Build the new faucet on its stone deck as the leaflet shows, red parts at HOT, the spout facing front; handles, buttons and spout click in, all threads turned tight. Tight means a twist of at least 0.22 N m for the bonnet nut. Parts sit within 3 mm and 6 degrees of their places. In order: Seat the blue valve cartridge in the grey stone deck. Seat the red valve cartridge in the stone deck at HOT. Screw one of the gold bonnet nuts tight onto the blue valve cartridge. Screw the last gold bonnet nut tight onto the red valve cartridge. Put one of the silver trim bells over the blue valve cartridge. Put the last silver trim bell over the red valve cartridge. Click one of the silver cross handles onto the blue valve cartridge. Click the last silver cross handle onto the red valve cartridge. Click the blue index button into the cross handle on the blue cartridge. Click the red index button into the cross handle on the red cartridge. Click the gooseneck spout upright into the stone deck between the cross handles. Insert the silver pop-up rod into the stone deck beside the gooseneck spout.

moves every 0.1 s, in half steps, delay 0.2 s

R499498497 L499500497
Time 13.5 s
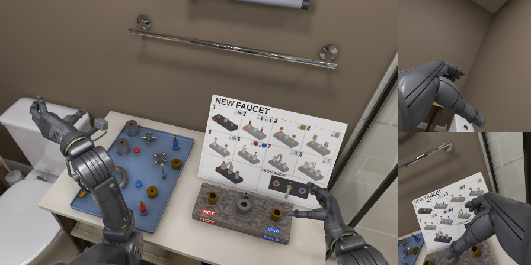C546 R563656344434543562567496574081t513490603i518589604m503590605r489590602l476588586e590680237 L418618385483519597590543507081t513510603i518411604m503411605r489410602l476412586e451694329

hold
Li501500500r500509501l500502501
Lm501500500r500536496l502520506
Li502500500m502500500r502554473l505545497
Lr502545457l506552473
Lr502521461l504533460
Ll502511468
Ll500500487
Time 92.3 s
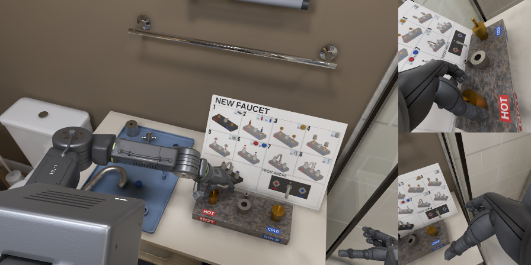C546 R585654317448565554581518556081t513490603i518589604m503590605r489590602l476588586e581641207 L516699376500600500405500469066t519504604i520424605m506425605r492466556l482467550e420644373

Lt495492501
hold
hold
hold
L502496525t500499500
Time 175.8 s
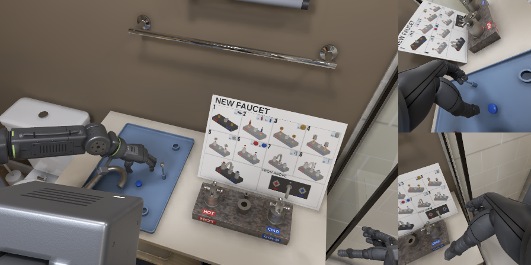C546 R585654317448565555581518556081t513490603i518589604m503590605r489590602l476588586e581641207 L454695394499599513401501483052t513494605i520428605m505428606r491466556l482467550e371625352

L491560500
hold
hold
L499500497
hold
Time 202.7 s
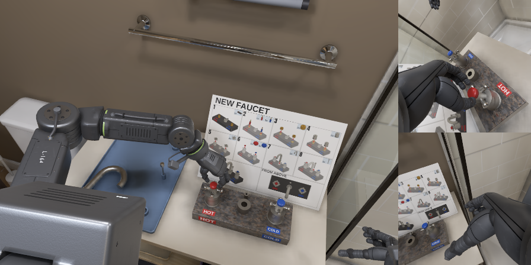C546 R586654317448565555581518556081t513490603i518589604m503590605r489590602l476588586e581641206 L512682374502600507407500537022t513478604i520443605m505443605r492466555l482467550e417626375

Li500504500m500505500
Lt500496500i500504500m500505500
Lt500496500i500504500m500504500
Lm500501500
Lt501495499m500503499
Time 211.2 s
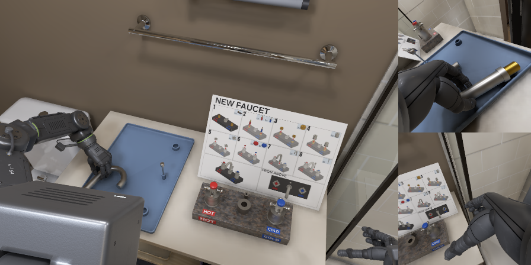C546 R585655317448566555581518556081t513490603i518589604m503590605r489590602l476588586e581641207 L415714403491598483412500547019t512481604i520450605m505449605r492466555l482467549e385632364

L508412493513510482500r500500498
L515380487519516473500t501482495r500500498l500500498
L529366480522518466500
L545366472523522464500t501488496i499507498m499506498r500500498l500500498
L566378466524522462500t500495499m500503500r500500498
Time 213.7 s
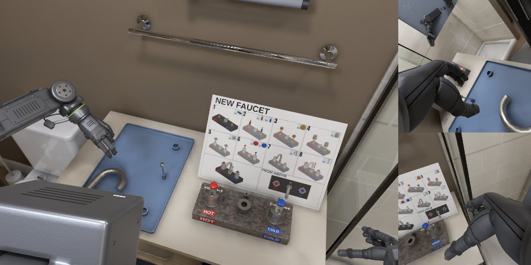C546 R585655317448565555581518556081t513490603i518589604m503590605r489590602l476588586e581641207 L430672397522598503425515564051t513493604i520429605m505429605r492466556l483468550e368624349

Le500500500
Le500500500
Le500500500
Le500500500
Le500498500
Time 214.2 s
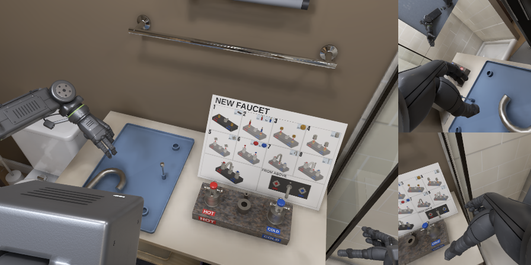C546 R585655317448566555581518556081t513490603i518589604m503590605r489590602l476588586e581641207 L430672397522598503425515564051t513493604i520429605m505429605r492466556l483468550e368624349

Le500498500
Le500500500
Le500500500
Le500500500
hold
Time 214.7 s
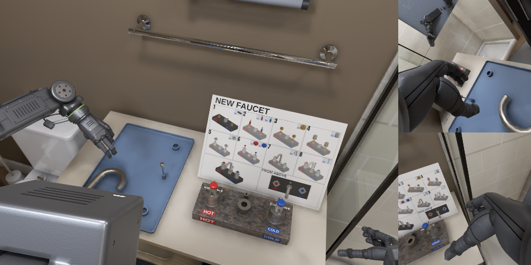C546 R585655317448566555581518556081t513490603i518589604m503590605r489590602l476588586e581641207 L430672397522598503425515564051t513493604i520429605m505429605r492466556l483468550e368624349

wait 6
B498503499
B494512494
B488526488
B482540481
B478550477
B475555474
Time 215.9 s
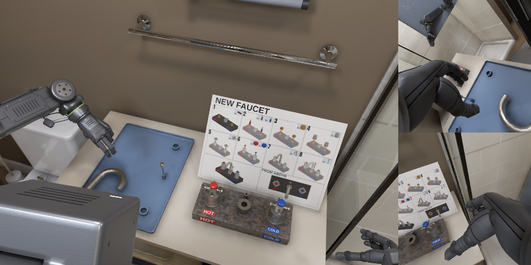C546 R583655315448565555582518555081t513490603i518589604m503590605r489590602l476588586e575641205 L429672397521598502426514565051t513493604i520429605m505429605r492466556l483468550e365624351

B474556474
B475554475
B479548477
B483538482
B489524488
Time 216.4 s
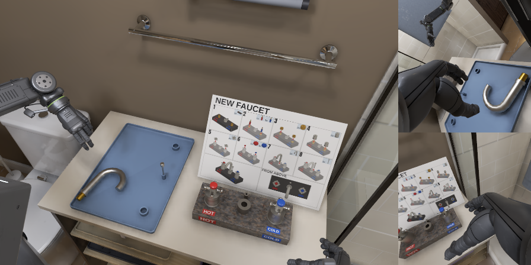C546 R556654311454566560586518547081t513490603i518589604m503590605r489590602l476588586e541641201 L410672406522597500432515572051t513493604i520429605m505429605r492466556l483468550e344624365

B495511495
hold
hold
hold
hold
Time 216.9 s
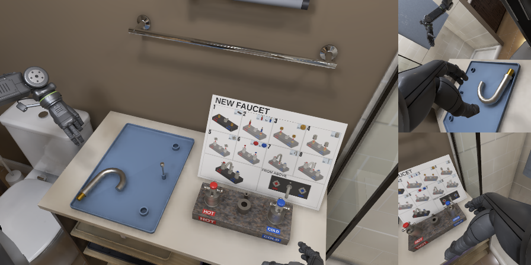C546 R546654309456566561588518544081t513490603i518589604m503590605r489590602l476588586e526641200 L404672410522598500435515574051t513493604i520429605m505429605r492466556l483468550e336624372

hold
hold
hold
hold
hold
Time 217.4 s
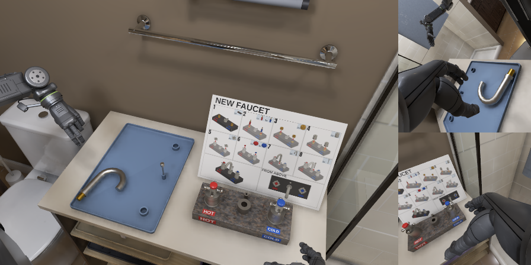C546 R546654309456566561588518544081t513490603i518589604m503590605r489590602l476588586e527641200 L404672410522598500435515574051t513493604i520429605m505429605r492466556l483468550e336624372

hold
hold
L509528491495496506500
L520558485489490515500
L530584478480484524500
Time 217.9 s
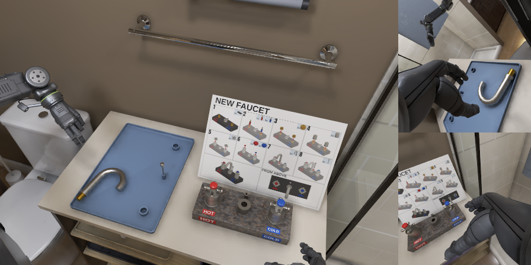C546 R547654309456566561588518544081t513490603i518589604m503590605r489590602l476588586e527641200 L404672410522598500435515574051t513493604i520429605m505429605r492466556l483468550e336624372

L532592477475480530500
L532590477474478534500
L530588476474476534500
L529582480475476535500
L526578481474476534500
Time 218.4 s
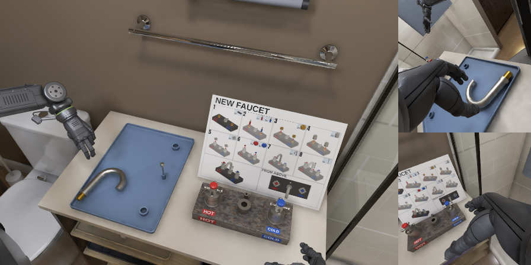C546 R547655309456566561588518544081t513490603i518589604m503590605r489590602l476588586e527641200 L409688406506599488425513565051t513493604i520429605m505429605r492466556l483468550e343625377

L525572483475478535500e566514534
L523566484477480531500e567516532
L516544490484486521500
hold
hold
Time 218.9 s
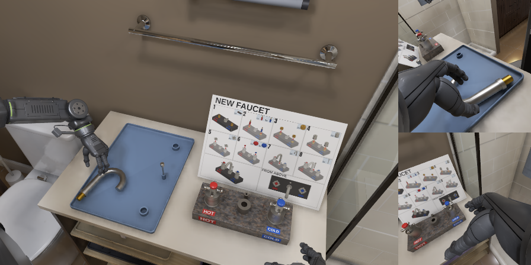C546 R547655309456566561588518544081t513490603i518589604m503590605r489590602l476588586e527641200 L414704401485594469414503550051t513493604i520429605m505429605r492466556l483468550e356628384

hold
hold
hold
hold
L499516497t500496500i500503500m500503500
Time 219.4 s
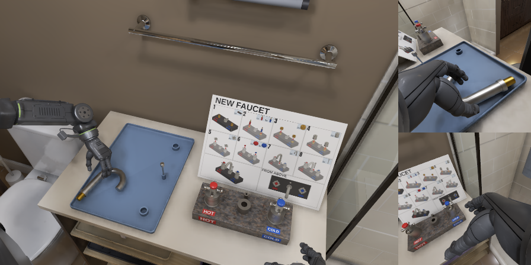C546 R547654309456566561588518544081t513490603i518589604m503590605r489590602l476588586e527641200 L415707401482592465412500547051t513493604i520429605m505429605r492466556l483468550e359629385

L499530497t500494500i500506500m500505500
L499538497502500501500m500505500
L499534497t500495500i500505500m500505500
L501524498t500496500i500504500m500505500
L499516497t500496500m500504500
L498508499t500497500
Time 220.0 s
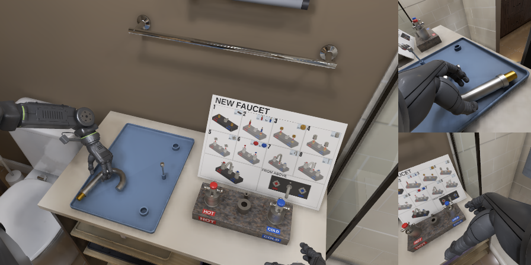C546 R547655309456566561588518544081t513490603i518589604m503590605r489590602l476588586e527641200 L415712401481592466412500547040t513487604i520435605m505434605r492466556l483468550e361631386

L498504499t500499500
Lt500497500i500502500m500502500
Lt500490498i499505499m500506498r500500498l500500498
Lt499500500i500500501m501500500r499500500l500499500
Li500498500m500498500r500500501
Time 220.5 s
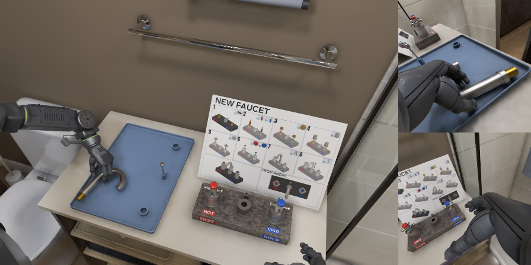C546 R547655309456566561588518544081t513490603i518589604m503590605r489590602l476588586e527641200 L415714401481592466412500547032t513483604i520438605m505438605r492466556l483468550e362632386

Lt500503501i500503501m500503501r500500501l500500501
Li500505500m500504500
Li500505500m500505500
Li500506500m500505500
Li500506500m500505500
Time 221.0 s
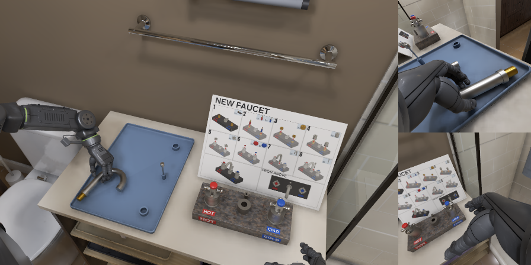C546 R547655309456565561588518544081t513490603i518589604m503590605r489590602l476588586e527641200 L415714401481592466412500547027t513482605i520442606m505442605r492466556l482467550e362632386

Li500506500m500505500
Lt500497499i500502499m500501499
Lt500491498i499503498m500502498r500500499l500500499
Lt501485497i499506498m500504498r500500497l500500498
Lt502481495i499509497m500507497l501500498
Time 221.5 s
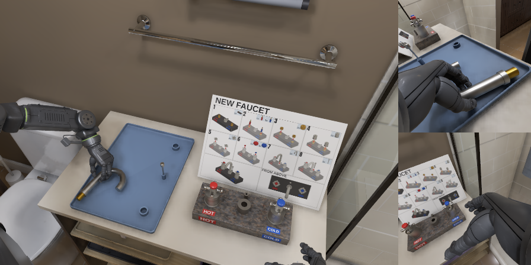C546 R547655309456565561588518544081t513490603i518589604m503590605r489590602l476588586e527641200 L415714401481592466412500547021t513482605i520449606m505448605r492466556l482467550e362632386

L499496497i499509497l501500498
L499492497t501482495i498511496m499509497r500500498l501499498
L499484497r500500498
L499476497i498510497r500500498l500500498
L499474497t502482495r500500498l500500498
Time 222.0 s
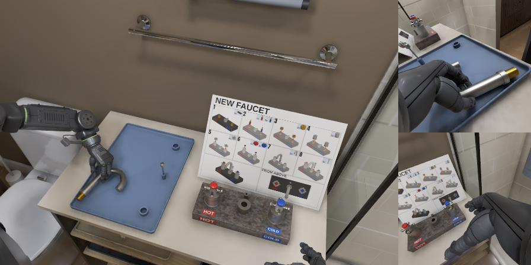C546 R547655309456566561588518544081t513490603i518589604m503590605r489590602l476588586e527641200 L415714401481592466412500547018t513479604i520449605m506448604r492466553l483467547e362632386

L499480497
Lr500500498l500500498
L500494500
hold
Lm500509495r500499499l500499499
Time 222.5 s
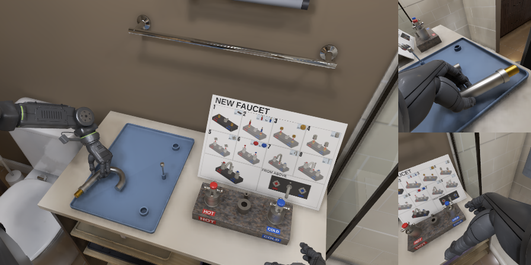C546 R547654309456566561588518544081t513490603i518589604m503590605r489590602l476588586e527641200 L415710401481592466412499547018t513479604i520449606m505448605r492466550l482467545e360631385

L499494497501500498500
L500468496503502493500
L502436496506506487500
L509402491511512476500t501483495r500499499l500499499
L517384486516518470500
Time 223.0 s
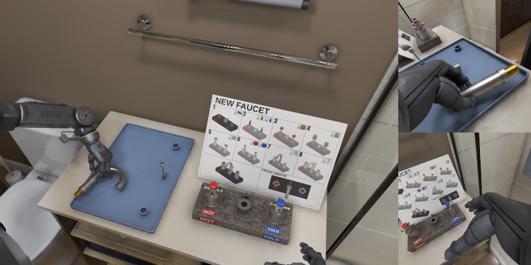C546 R547655309456566561588518544081t513490603i518589604m503590605r489590602l476588586e527641200 L415709401482592466412500547018t513479604i520449606m505449605r492466548l482466543e359630385

L536378479518522464500
L551380475521524463500
L567390469519524463500
L580402464519524463500
L591416460519524463500
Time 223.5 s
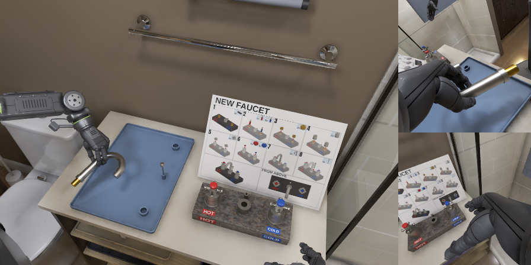C546 R547654309456566561588518544081t513490603i518589604m503590605r489590602l476588586e527641200 L420688398498597478420512558018t513479604i520449606m505449605r492465547l482465543e349625381

L599426457519524463500e528484515
L604436455519522463500e539482520
L608444455519522463500
L613456454519522463500
L615462455520524461500
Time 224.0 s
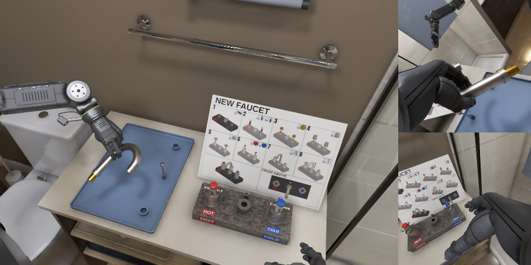C546 R547654309456566561588518544081t513490603i518589604m503590605r489590602l476588586e527641200 L440670391521597490435521573018t513479604i520449606m505448605r492465547l482465542e352622382

L617470454520524461500
L619476455520524461500e576502526
L621482456520522461500e583508525
L621486456518522460500e591512522
L623492457520522461500e597520520
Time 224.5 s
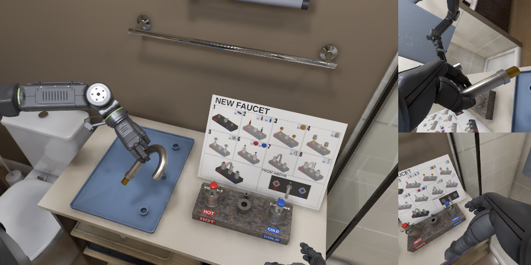C546 R547655309456566561588518544081t513490603i518589604m503590605r489590602l476588586e527641200 L464663382545589498455525586018t513479604i520449606m505448605r492465547l482465542e365621387

L624496459520524461500
L623500461520522461500
L624504464520522461500
L623510466520522461500
L624514468520522461500
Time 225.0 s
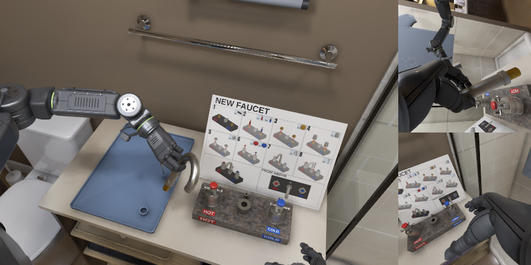C546 R547655309456566561588518544081t513490603i518589604m503590605r489590602l476588586e527641200 L491660373567574499478522595018t512479604i520449606m505448605r492465547l482465542e385625390

L624520473520522461500
L624526477520522461500m499510495r499499499
L622534487521522463500e629578442
L615542499518520464500e631576428
L586552508515516472500e610566427
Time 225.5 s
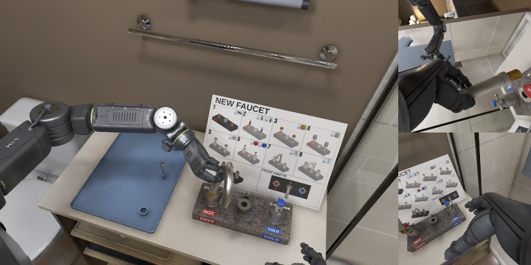C546 R547655309456566561588518544081t513490603i518589604m503590605r489590602l476588586e527641200 L517663366584554495499511599018t512479604i520449605m505448605r492465547l482465542e408637386

L552558515510510478500e580550440
L521546512e544534461
L503528508502502495500
hold
Lt504483496i499509497
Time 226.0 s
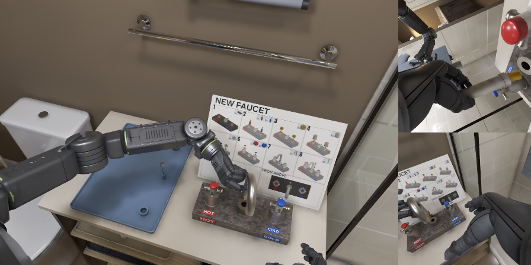C546 R547655309456565561588518544081t513490603i518589604m503590605r489590602l476588586e527641200 L535672367592537489511501599018t511479604i520449605m505448605r491464547l482465542e428649374

hold
hold
hold
hold
L493496501
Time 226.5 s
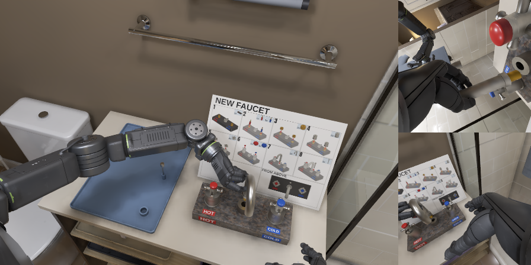C546 R547655309456565561588518544081t513490603i518589604m503590605r489590602l476588586e527641200 L535673367592537489512500599018t512480605i520450605m505449605r491464547l482465542e429650373

hold
hold
hold
Lt504482495i498508497
hold
hold
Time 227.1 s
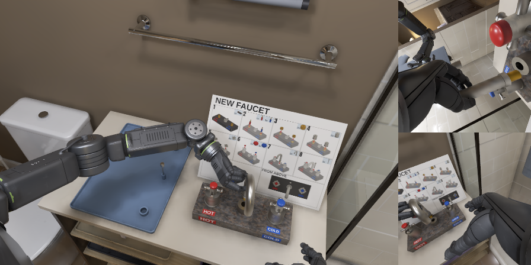C546 R547655309456565561588518544081t513490603i518589604m503590605r489590602l476588586e527641200 L535673368592537489512500599018t512480605i520450605m505449605r491464547l482465542e428650373

L495498498
L494498493
L492498488
L494496484
L492496483
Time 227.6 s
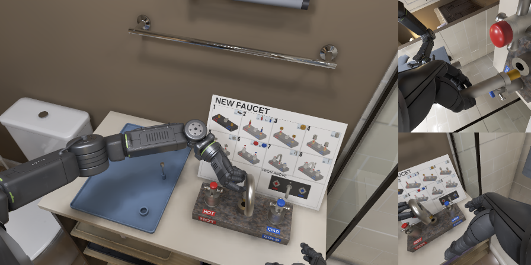C546 R547655309456565561588518544081t513490603i518589604m503590605r489590602l476588586e527641200 L535673367592537489512500599018t513480605i520449605m505449604r491464547l482465542e428650373

L493500486
L493506490
L495510496
L496510498
L496512500
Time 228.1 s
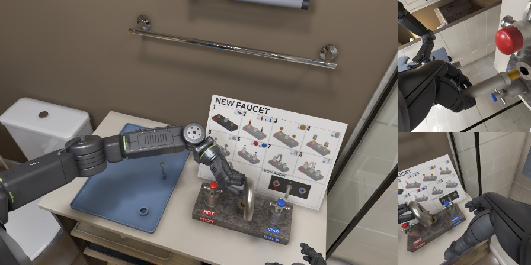C546 R547655309456565561588518544081t513490603i518589604m503590605r489590602l476588586e527641200 L534674365592537489512500599018t513480605i520449605m505449604r491464547l482465542e426651374

L496512498
L496512498
L497510501497500501500
L498510504494500504500
L499510506491500505500
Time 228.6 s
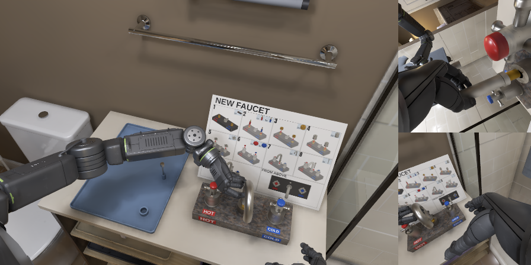C546 R547655309456565561588518544081t513490603i518589604m503590605r489590602l476588586e527641200 L534677365592537489512500599018t512480604i520449605m505449604r491464547l482465542e427653373

L496496498501500498500
hold
hold
hold
hold
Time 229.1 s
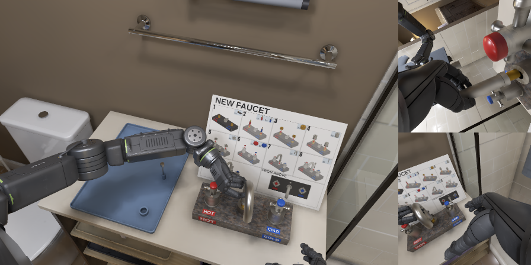C546 R547655309456565561588518544081t513490603i518589604m503590605r489590602l476588586e527641200 L534677365592536489512501599018t512480604i520450605m505449604r491464547l482465542e427653372

hold
L496496498
L497494501
L497492501500500500500
L496490500
hold
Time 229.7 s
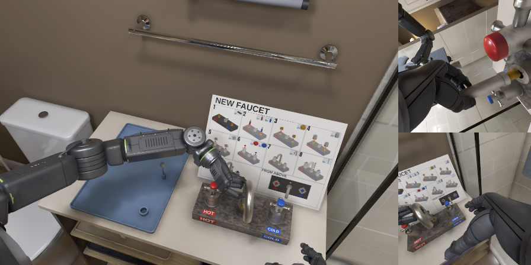C546 R547655309456565561588518544081t513490603i518589604m503590605r489590602l476588586e527641200 L534676365592536489512501599018t513480605i520449605m505449604r491464547l482465542e427653372

hold
L496496498
hold
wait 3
L497496503
L496496505
